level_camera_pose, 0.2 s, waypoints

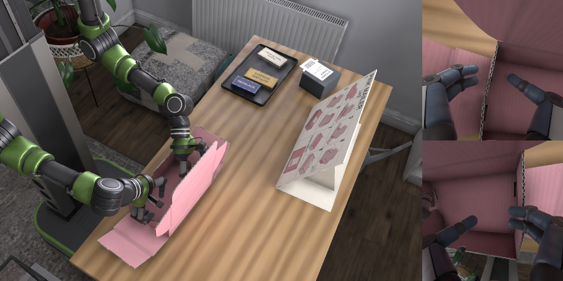R -134 1034 521, 27 96 9, -52 22 -82, 47, tips 0 -33 129, 12 31 130, -12 32 131. L 0 1054 655, 48 83 -30, -49 -4 -87, 46, tips 0 33 134, 12 -31 136, -12 -31 135. Base. Camera 1900, 3 80 60, 100 -3 0
R467759380527596509448522418047t500500500i500500500m500500500 L500764414548583470451496413046t500500500i500500500m500500500 B500500500

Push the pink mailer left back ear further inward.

R466760380528596510448524418049i500500501m500502501 L500760414547583470451496413075t500514511i500488510m500483511
